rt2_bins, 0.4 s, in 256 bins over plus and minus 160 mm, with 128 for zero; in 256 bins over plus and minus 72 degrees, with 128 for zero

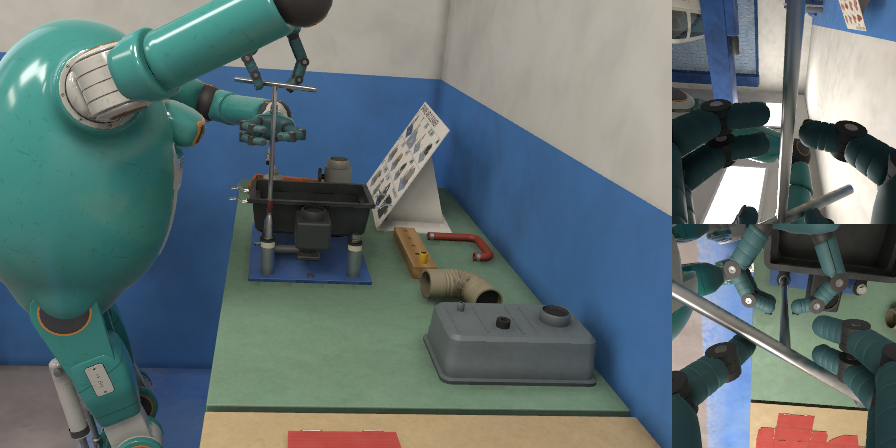R 315 -92 391, 0 0 -100, 99 -10 0, 40, tips 0 -29 145, 12 28 147, -12 28 146. L 311 -102 289, -28 -96 1, 96 -28 0, 18, tips 0 18 129, 12 -17 130, -12 -17 131. Base. Camera -34 -1387 572, 34 89 -32, 94 -33 7

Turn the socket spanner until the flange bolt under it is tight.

0 131 125 128 128 128 36 175 128 128 128 128 128 128 128 128 128 128 128 128 128 128 128 220 128 128 128 128 128 128 128 128 128 128 128 128
